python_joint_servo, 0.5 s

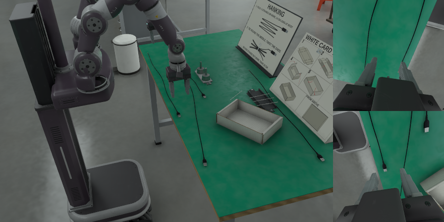R joints 5 20 23 109 3 26 -96, 411 -211 106, 3 2 -100, 100 -2 3, 55. L joints 28 30 22 88 3 36 -118, 453 387 111, 7 0 -100, -100 -4 -7, 55. Torso joints 689. Base. Camera 111 -1379 838, 16 81 -56, 97 -24 -7
right.servo_j([0.081, 0.349, 0.404, 1.905, 0.056, 0.458, -1.683])
right.gripper.move(0.055)
left.servo_j([0.484, 0.517, 0.391, 1.539, 0.056, 0.633, -2.057])
left.gripper.move(0.055)
torso.move(0.689)
base.move(0.000, 0.000, 0.000)

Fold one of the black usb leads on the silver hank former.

right.servo_j([0.132, 0.318, 0.420, 1.952, 0.015, 0.455, -1.709])
left.servo_j([0.683, 0.552, 0.375, 1.497, 0.003, 0.691, -2.255])
